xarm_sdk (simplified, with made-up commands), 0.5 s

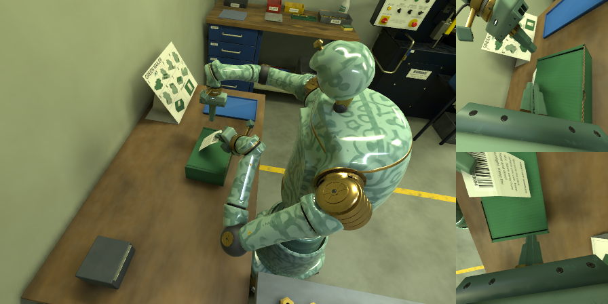R 501 -227 949, 0 20 -98, 100 -3 0, 0. L 444 -92 972, 64 -61 -47, -57 3 -82, 0. Base. Camera 345 559 1609, 6 -67 -74, -98 -16 7
right.set_servo_cartesian([500.6, -227.2, 948.6, -179.9, -11.3, 88.2])
right.set_gripper_position(0)
left.set_servo_cartesian([444.2, -91.8, 972.4, -119.7, -19.2, -123.2])
left.set_gripper_position(2)
base.move(0.0, 0.0, 0.0)

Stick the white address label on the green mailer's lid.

right.set_servo_cartesian([500.6, -226.7, 948.7, -179.9, -11.3, 88.2])
left.set_servo_cartesian([439.7, -115.1, 970.8, -119.6, -19.3, -123.5])
left.set_gripper_position(0)
base.move(0.1, 0.0, 0.0)
